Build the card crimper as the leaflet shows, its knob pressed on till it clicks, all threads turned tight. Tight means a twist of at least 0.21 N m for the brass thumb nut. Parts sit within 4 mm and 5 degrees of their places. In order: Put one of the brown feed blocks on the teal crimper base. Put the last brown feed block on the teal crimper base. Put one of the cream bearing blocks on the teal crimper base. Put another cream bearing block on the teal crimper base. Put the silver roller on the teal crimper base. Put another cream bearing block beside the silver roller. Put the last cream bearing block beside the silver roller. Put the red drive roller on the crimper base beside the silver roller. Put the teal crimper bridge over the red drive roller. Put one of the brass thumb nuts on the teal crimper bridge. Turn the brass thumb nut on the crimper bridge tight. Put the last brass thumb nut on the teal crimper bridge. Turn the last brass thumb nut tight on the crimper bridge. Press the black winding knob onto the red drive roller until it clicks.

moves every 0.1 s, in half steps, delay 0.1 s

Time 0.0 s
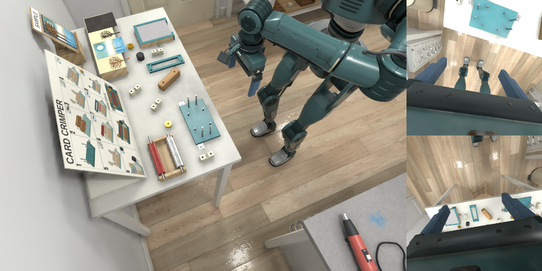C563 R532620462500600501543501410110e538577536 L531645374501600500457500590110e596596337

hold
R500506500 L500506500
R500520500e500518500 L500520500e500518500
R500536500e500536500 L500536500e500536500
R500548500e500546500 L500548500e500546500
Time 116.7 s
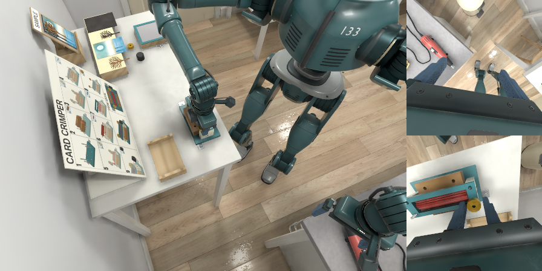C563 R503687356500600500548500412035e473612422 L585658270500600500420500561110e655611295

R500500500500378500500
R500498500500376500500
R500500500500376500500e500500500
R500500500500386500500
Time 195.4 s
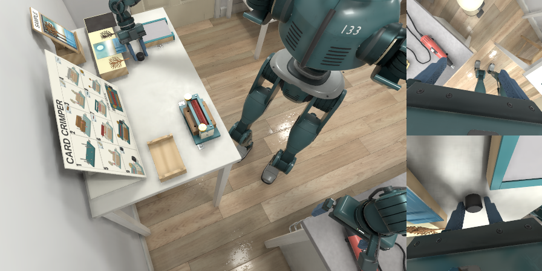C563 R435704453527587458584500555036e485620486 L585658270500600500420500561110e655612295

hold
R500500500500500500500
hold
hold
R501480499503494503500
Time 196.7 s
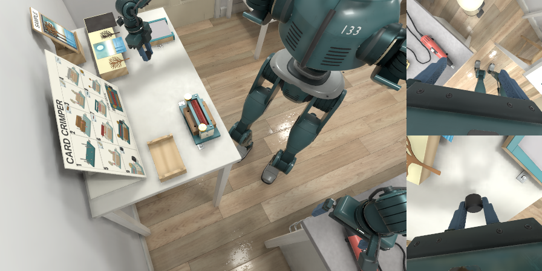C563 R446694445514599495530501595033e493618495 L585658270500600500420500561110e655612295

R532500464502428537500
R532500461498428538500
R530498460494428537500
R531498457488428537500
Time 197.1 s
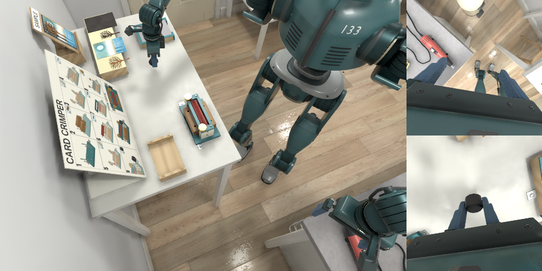C563 R453694437487599497478500597033e498618499 L585658270500600500420500561110e655612295

R532498455484428535500e540498530
R535496453480428531500e545504532 Le500496500
R539496451474428528500
R542496451470428523500
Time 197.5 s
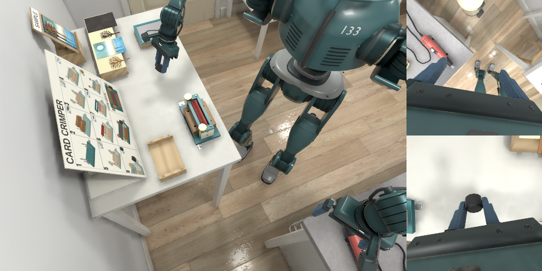C563 R461693427471592472431500572033e506618506 L585658270500600500420500561110e655612295

R543498453470430521500
R539496460473440515500e504470501 Le501500501
R533496468476452509500e493468496
R529496469477458505500e493494496
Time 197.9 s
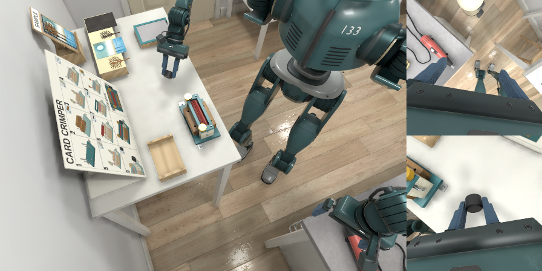C563 R469693418480579442406500533033e511614509 L585658270500600500420500561110e655611295

R532498469477458505500e503526503
R537498467476454504500e511558506 Le500502500
R543496464474450502500e511572503
R547496460472448499500
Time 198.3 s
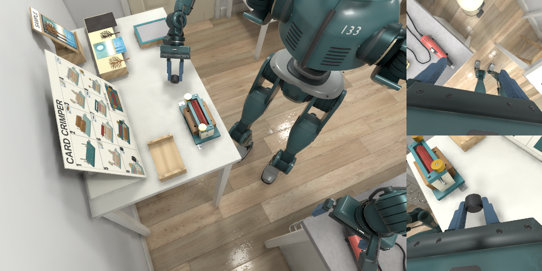C563 R477692411499567426400501502033e512618509 L585658270500600500420500561110e655611295

R552498459472448497500
R545504465476456495500e464530474
R532514478483466497500e452502471
R519516488492480497500e461492477
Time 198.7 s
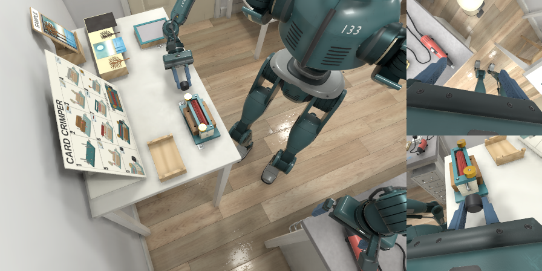C563 R486692404527552419405500468033e508629506 L585658270500600500420500561110e655611295

R510508490e476494484
R503500492500498500500e487492493
hold
hold
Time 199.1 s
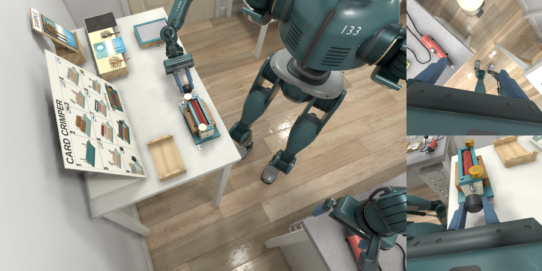C563 R488694402533550420407500462033e502628502 L585658270500600500420500561110e655611295

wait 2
R501500499
R502498493
R503496492e490492493
R503496492497498500500e486486491
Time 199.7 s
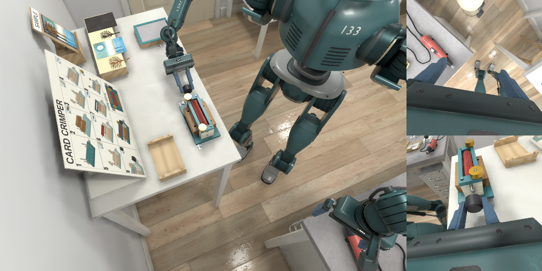C563 R488694401533550420407500462033e502627502 L585658270500600500420500561110e655611295

R503498492
R502498490
R503498492e492494494
R503498492e489492491
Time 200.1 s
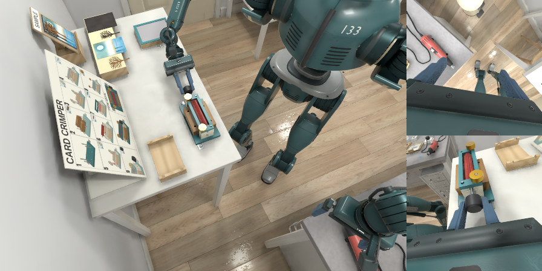C563 R489693399534549420408500461033e499625500 L585658270500600500420500561110e655611295

R503500492e489492491
R503500492e489492491
R504500490e489492491
R504500490e489492491
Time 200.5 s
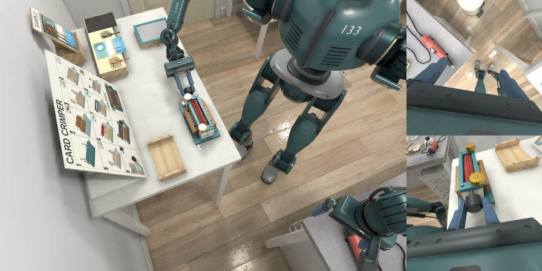C563 R489693397534549420408500461033e497624498 L585658270500600500420500561110e655611295

R504498490e492492494
R503500492e492492494
R503500492e489496488
R504500490e490492493
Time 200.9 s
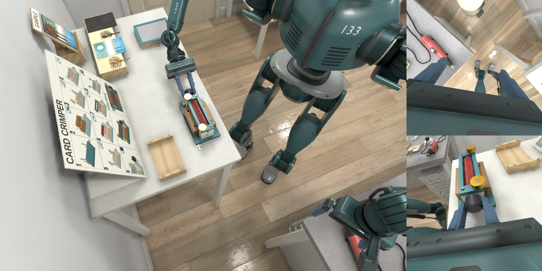C563 R491693395534549420408500461033e495622497 L585658270500600500420500561110e655611295

R504500490
R504500490
R502498493
R500500500
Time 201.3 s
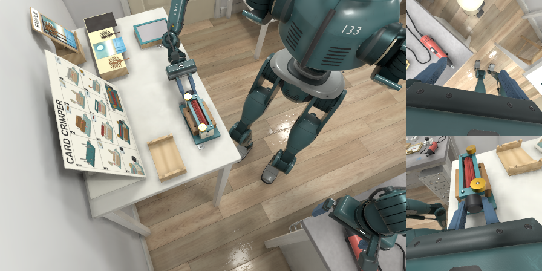C563 R491693394534549420408500461033e493621495 L585658270500600500420500561110e655611295

hold
hold
hold
hold
hold
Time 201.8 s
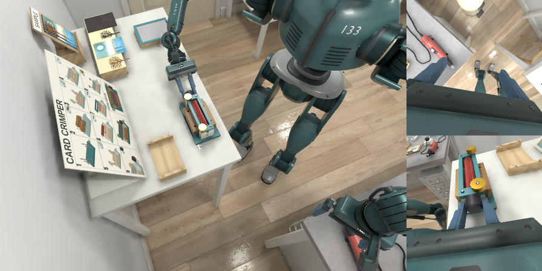C563 R491693394534549420408500461033e493621495 L585658270500600500420500561110e655611295

R501498496
R502498493
R503498492
R504498487e490494493
R506498486e486490488
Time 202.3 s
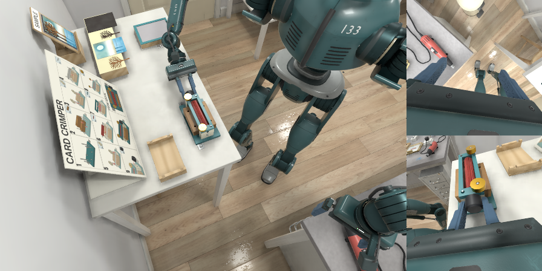C563 R491693394534549420408500461033e493621495 L585658271500600500420500561110e655611295

R507498485
hold
hold
R503498492
R500498497
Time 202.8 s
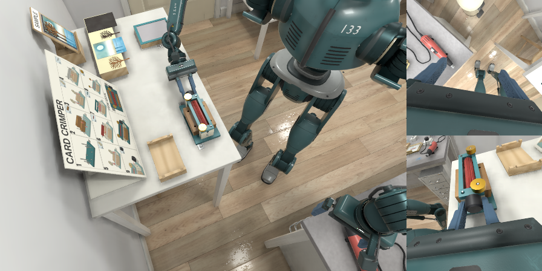C563 R491693393533549420408500462033e492620494 L585658271500600500420500561110e655611295

R499498501
R497498508
R496500510e500494503
R496500510e499490501
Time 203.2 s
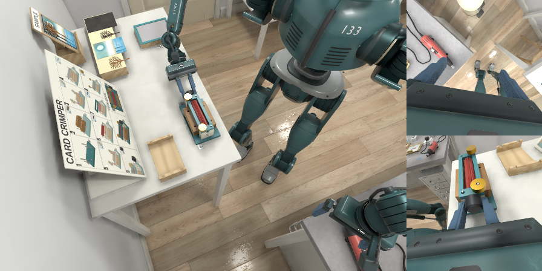C563 R491693394534549420408500461033e493620494 L585658270500600500420500560110e655611295

hold
hold
hold
R499500501
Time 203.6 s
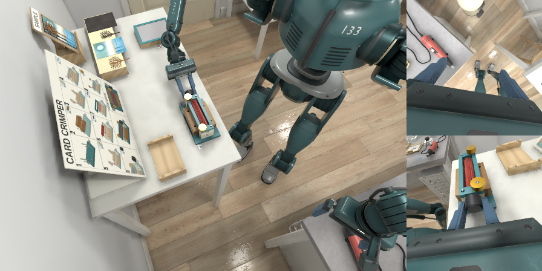C563 R491693394534549420408500461033e492619494 L585658270500600500420500561110e655611295

hold
R500500503
hold
R500500500
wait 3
R500500500500500500519
hold
hold
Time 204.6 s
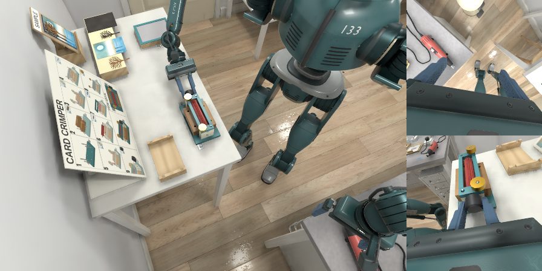C563 R491693394534549420408500461035e492619494 L585658270500600500420500561110e655611295

hold
R499498504
R491490522
R484478544
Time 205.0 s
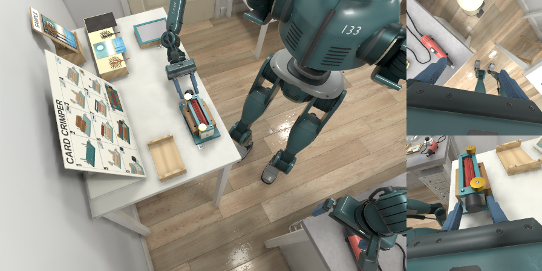C563 R491693395534549420408500461052e492619494 L585658270500600500420500561110e655611295

R476460559
R473442565
R478426552
R485422534
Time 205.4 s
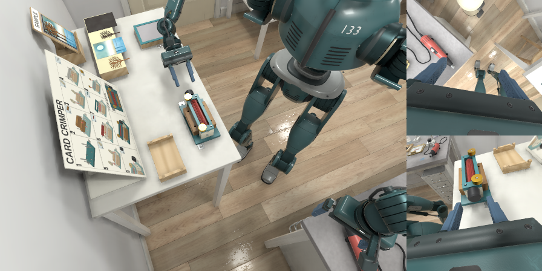C563 R486685406534549420408500462052e502615503 L585658270500600500420500561110e655611295

R495434515
R499454504
R500476500
hold
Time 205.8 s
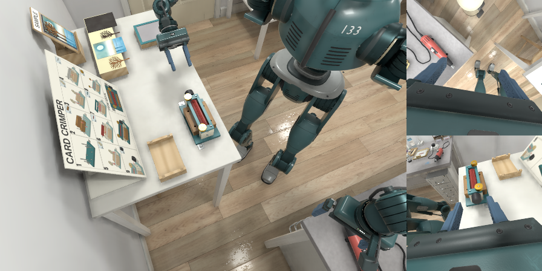C563 R484671411534549420408500461052e509611507 L585658270500600500420500561110e655611295

hold
hold
hold
hold
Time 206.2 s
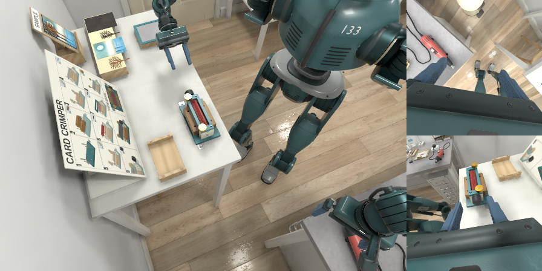C563 R484670411534549420408500461052e510611507 L585658270500600500420500561110e655611295

hold
hold
hold
hold
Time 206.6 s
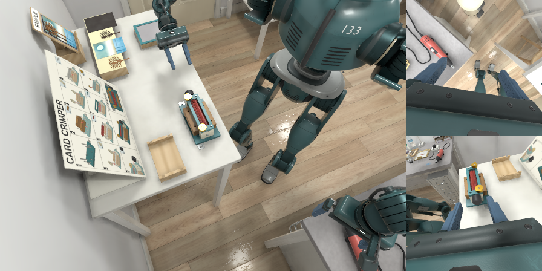C563 R484670410534549420408500461052e510611507 L585658270500600500420500561110e655611295

done
